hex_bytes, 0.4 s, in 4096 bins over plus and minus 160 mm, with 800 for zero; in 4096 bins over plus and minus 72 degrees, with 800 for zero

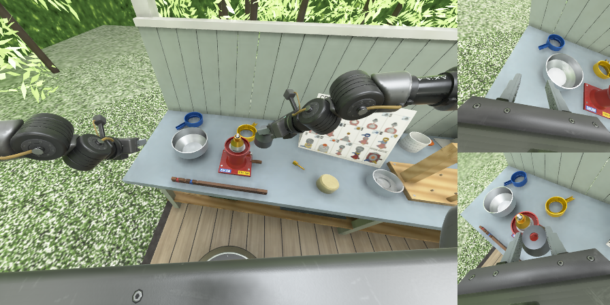R 142 396 430, -42 71 56, 80 0 60, 46. L -363 441 403, -1 64 77, 100 0 1, 50. Base. Camera 1450, 0 78 62, 100 0 0

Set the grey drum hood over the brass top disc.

9F461190A8437FC7C0AB28008008008008008008B0800800800
